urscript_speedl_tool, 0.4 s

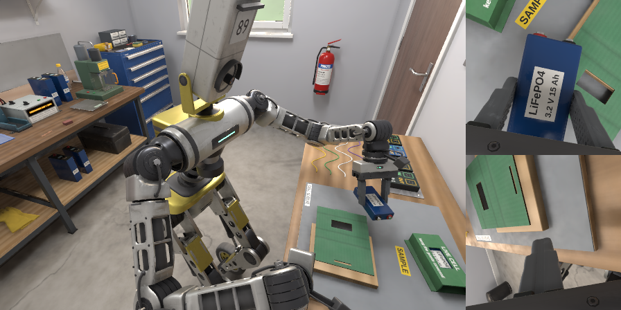R 161 564 324, 40 73 55, -24 67 -70, 0. L 408 538 532, 3 91 -40, -100 1 -7, 58. Base. Camera 646, -1 56 83, 100 2 0

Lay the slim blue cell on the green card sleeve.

speedl(in_tool([0.000, 0.000, 0.000, 0.00, 0.00, 0.00]), a=5) # right
rq_move(255) # right
speedl(in_tool([0.114, 0.172, 0.067, 0.58, 0.00, -1.30]), a=5) # left
rq_move(145) # left
set_base([0.000, 0.000, 0.000])
